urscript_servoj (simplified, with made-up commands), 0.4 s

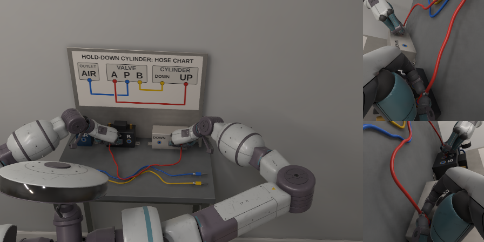R joints -5 101 41 108 116 -38 -77, 746 -439 39, 59 -12 -80, 20 98 0, 0, tips 29 44 134, 28 71 137, 9 55 78. L joints 116 28 -72 98 79 -54 -48, 814 -118 39, 59 -14 -80, 23 97 0, 0, tips 29 -43 135, 28 -70 135, 8 -56 78. Torso joints 267. Camera -467 -138 995, 81 -20 -55, -21 -98 5
right: servoj([-0.0947, 1.7542, 0.7087, 1.8768, 2.0298, -0.6678, -1.3431])
right: rq_move(255)
right: set_thumb([0.029, 0.044, 0.134])
right: set_index([0.028, 0.071, 0.137])
right: set_middle([0.009, 0.055, 0.078])
left: servoj([2.0231, 0.4867, -1.2510, 1.7127, 1.3866, -0.9371, -0.8380])
left: rq_move(255)
left: set_thumb([0.029, -0.043, 0.135])
left: set_index([0.028, -0.070, 0.135])
left: set_middle([0.008, -0.056, 0.078])
set_torso([0.267])

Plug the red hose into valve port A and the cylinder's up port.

right: servoj([-0.0835, 1.7445, 0.7043, 1.8900, 2.0033, -0.6603, -1.3187])
right: rq_move(254)
right: set_thumb([0.029, 0.043, 0.134])
right: set_index([0.028, 0.072, 0.137])
right: set_middle([0.009, 0.055, 0.079])
left: servoj([2.0252, 0.4875, -1.2500, 1.7257, 1.3688, -0.9412, -0.8113])
left: rq_move(254)
left: set_thumb([0.029, -0.042, 0.135])
left: set_middle([0.008, -0.056, 0.079])
